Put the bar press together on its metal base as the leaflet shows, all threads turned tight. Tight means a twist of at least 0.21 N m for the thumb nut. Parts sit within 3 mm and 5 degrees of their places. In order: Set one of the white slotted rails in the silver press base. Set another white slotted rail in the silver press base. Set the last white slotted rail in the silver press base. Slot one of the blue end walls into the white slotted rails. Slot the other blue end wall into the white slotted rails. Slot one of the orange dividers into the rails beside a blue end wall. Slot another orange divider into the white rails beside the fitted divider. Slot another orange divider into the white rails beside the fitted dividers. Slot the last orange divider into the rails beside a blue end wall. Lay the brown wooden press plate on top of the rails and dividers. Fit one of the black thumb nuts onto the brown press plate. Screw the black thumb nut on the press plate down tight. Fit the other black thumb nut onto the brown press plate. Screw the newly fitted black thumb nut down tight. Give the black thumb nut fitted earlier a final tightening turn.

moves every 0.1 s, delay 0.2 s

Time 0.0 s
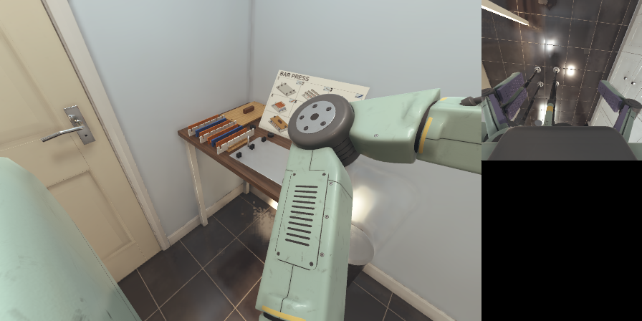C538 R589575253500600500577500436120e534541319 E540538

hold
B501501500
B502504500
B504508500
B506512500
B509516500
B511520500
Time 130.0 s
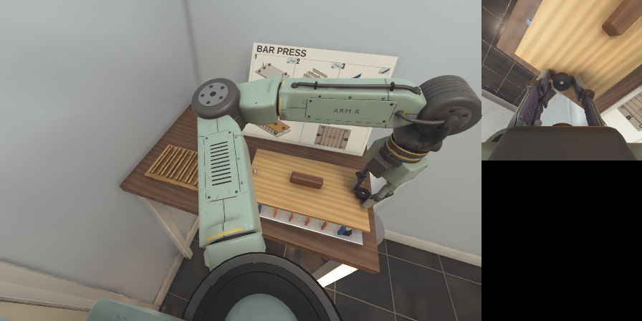C549 R576605314500600500444500583040e489559335 E514550

R500500500500443500500
R501499500500443500500e496480494
R500500500500444499500e496477492
R499500500500444500500e497488496
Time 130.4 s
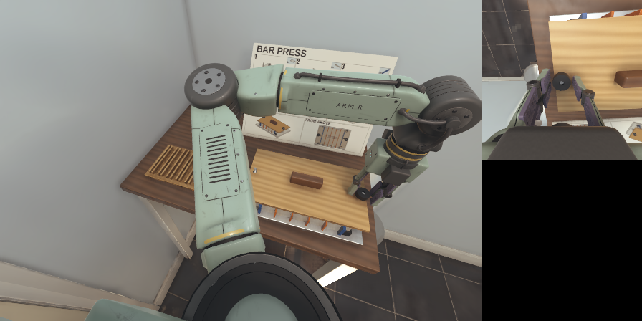C549 R576605314500600500401500515040e488551333 E514550

R499500500500442500500e499497499
R501500500500443500500
R500500500500443500500e500500500
R500500500500443500500
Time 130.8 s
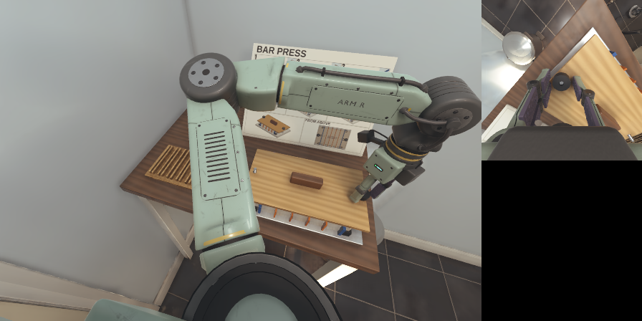C549 R576606314500600501421500439040e487547331 E514550

R500500500500443499500e500503501
R500500500500443500500
R500500500500442500500e501505502
R500500501500443500500
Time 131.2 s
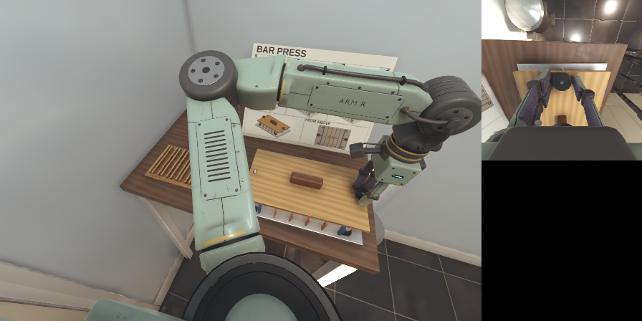C549 R576606314500600500491500400040e487547331 E514550

R500500500500443500500e501501500
R500500500500442500500e499500500
R501500499500443500500e501504502
R500500500500447500500e500503501
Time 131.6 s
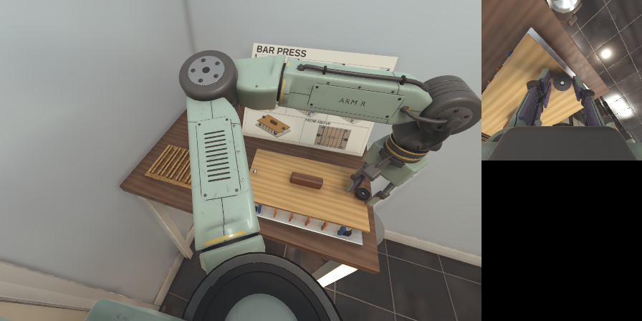C549 R575606314499600500558500419040e487547331 E514550

R500500500500466500500
R500500500500487500500
R500500500
R500500500500500500500
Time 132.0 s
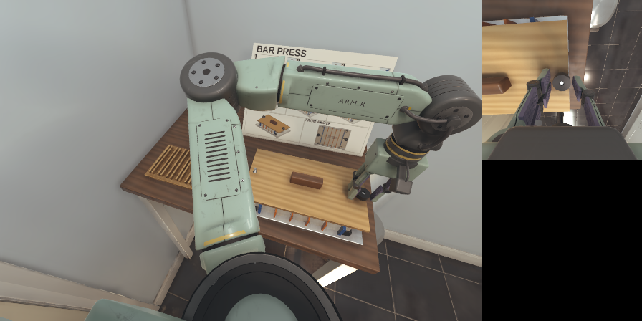C549 R576605314500600500594500467040e487548331 E514550

R499498500
R498485502500499500500
R494473505500497500505
R482475515500491500500
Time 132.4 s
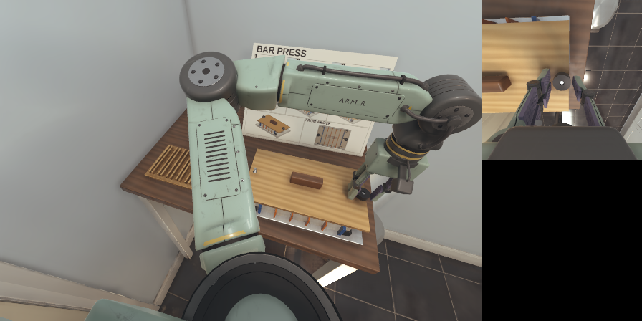C549 R575603314500600500595500468040e487547331 E514550

R470485525500485500500
R463495530500482500500e461499487
R462498532500481500500e461499485
R462500531500481501500
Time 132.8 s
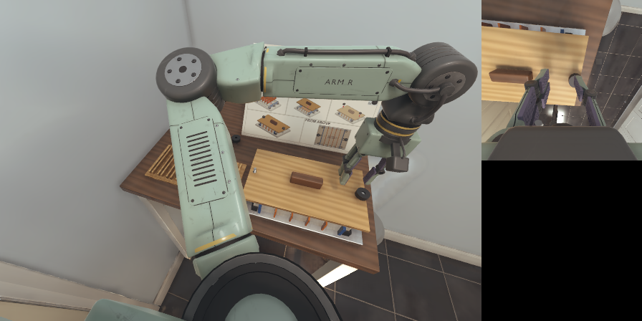C549 R567596321500600500598500482045e480545328 E514550

R461500532500480501500
R461501532500480500500
R462500531501481500500e472501484
R463500530501482501500e475499484
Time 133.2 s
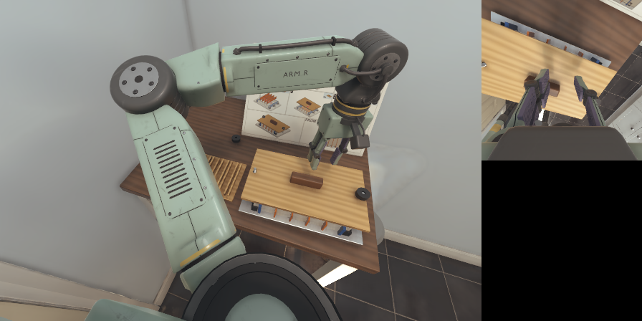C549 R549596336500600499599500514045e461546321 E514550

R463500531500481501500e478499484
R462500532500481500500e480501485
R463500531500481500500e482501486
R463500530501481501500e485500488
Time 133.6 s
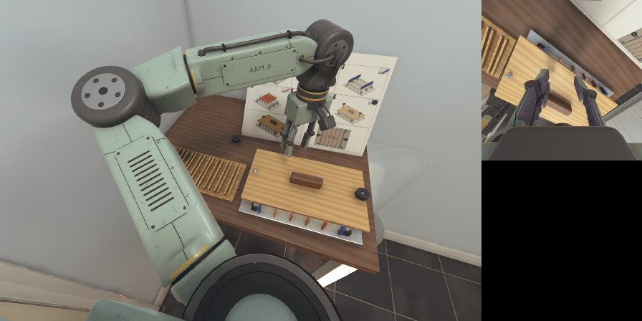C549 R533596349500600499592500540045e451547314 E514550

R462500531501481501500e487500489
R462500532501481500500e489500490
R462500532500481500500
R461500532500480500500
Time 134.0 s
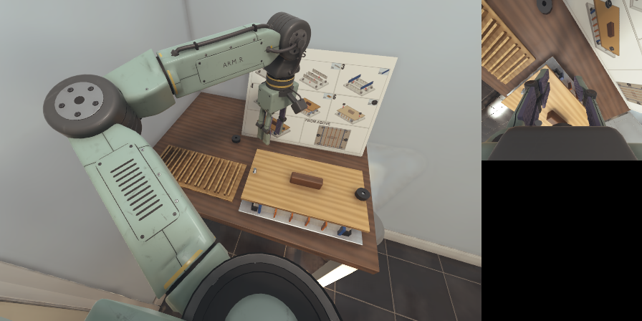C549 R520596360500600500580500560045e446547311 E514550

R462500531501481500500
R463505530501482501500e497500497
R466512528500483501500
R477525520500488501500
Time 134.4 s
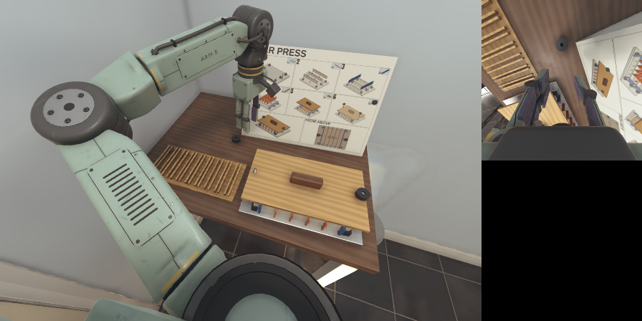C549 R504596373501600500560500580045e443548308 E514550

R488537510501493500500
R496540503
R500533500e496513501
R501520500
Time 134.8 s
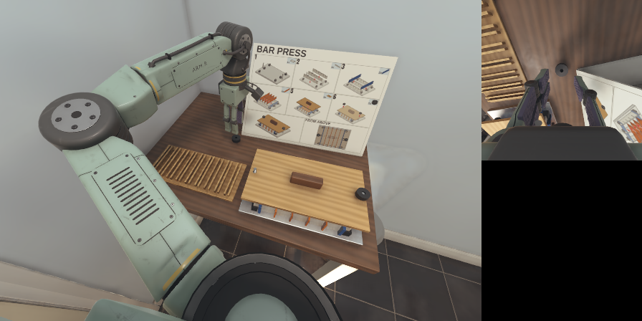C549 R495608380500600500547500588045e442553309 E514550

hold
hold
hold
hold
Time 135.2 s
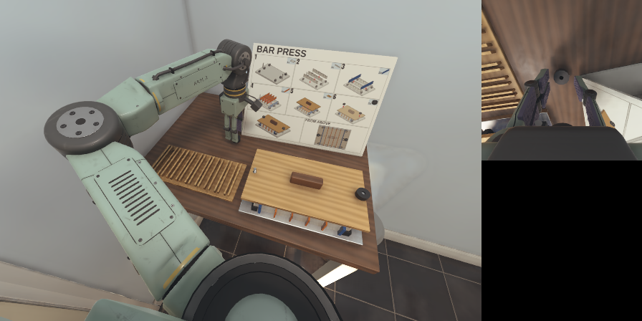C549 R495614380500600500547500588045e440556309 E514550

R500507500
R500513499
R500516499
R500514500
R500508500
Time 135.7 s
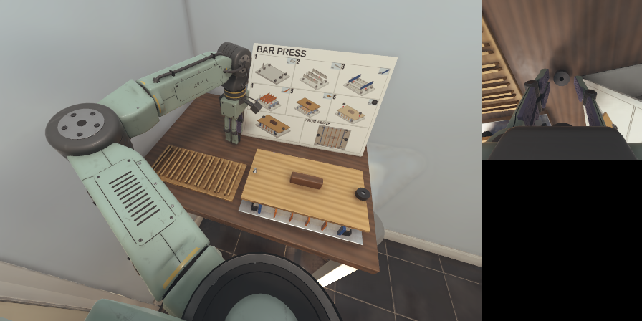C549 R496618380500600500548500588045e440559309 E514550

hold
hold
R500500500499500500476
hold
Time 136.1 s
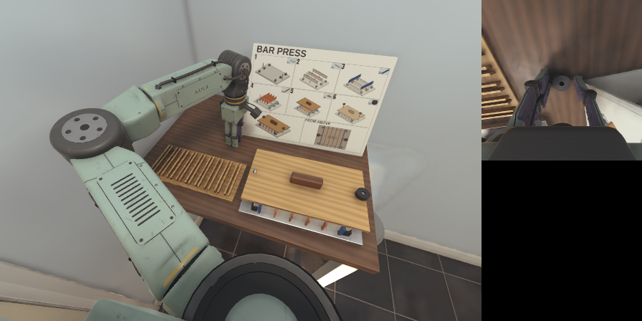C549 R495621380500600500547500588045e440560309 E514550

hold
hold
hold
hold
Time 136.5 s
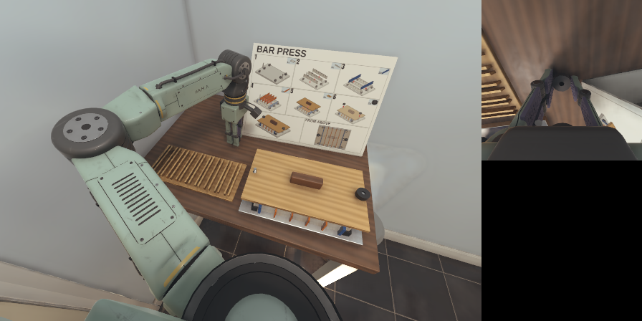C549 R495621380500600499548501588030e440560309 E514550

hold
hold
R500483500
R500466500e503481497
R501451499e506473497
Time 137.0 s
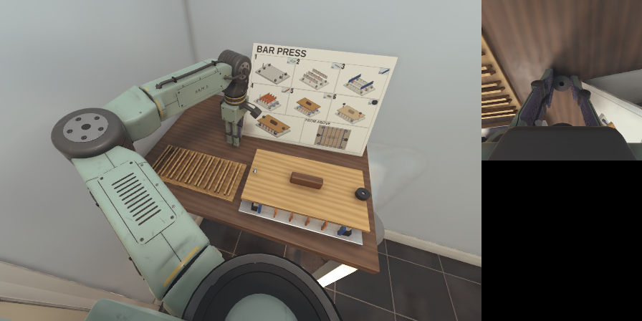C549 R495621380500600499547501588030e440559309 E514550

R502448496500499500500e505475495
R506459481500493500500e499478489
R510474465500486500500e492480481
R514489453500482501500e487483476
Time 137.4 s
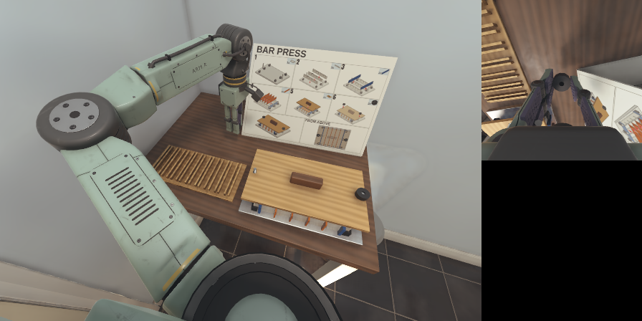C549 R496601379500600500546500589030e441549306 E514550

R515497449499480500500
R516501447499480500500e485501481
R515501447499480499500e486504482
R515501448499480499500
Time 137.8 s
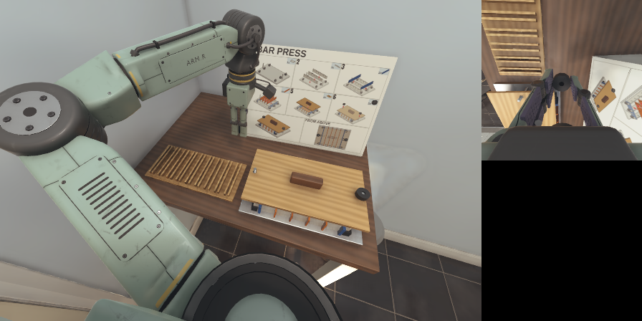C549 R502596360500600501522499598030e435544297 E514550

R515502451499480499500
R512507460499484500500
R509513471499489500500
R504511485
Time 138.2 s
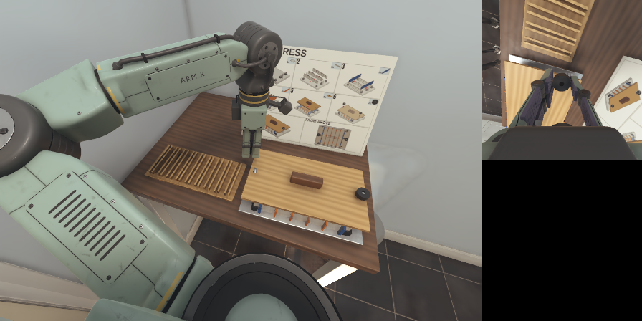C549 R508596340500600501495499600030e432541290 E514550

R502505495499498499500
hold
hold
R500503500
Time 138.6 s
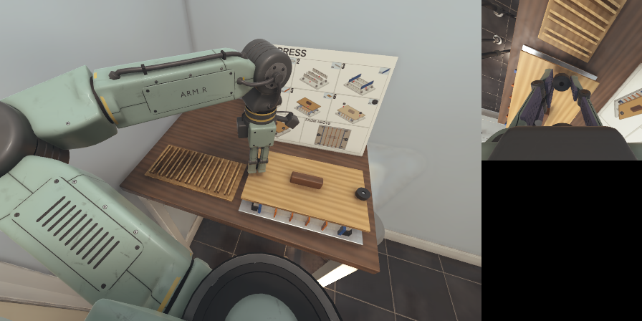C549 R509600334500600500488500599030e431542289 E514550

R500505500
R500507500
R500507500
R500508499
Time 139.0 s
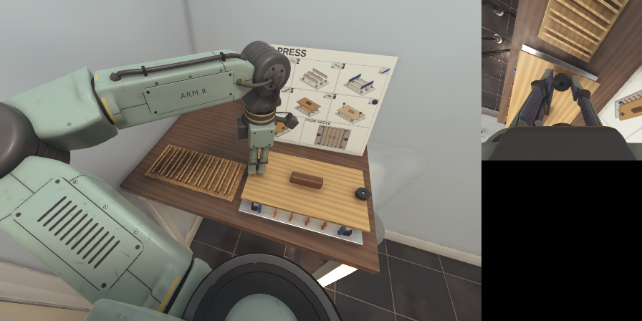C549 R509601334500600500488500599030e431543289 E514550

R500508499
R500505500
R500501500499500500500
hold
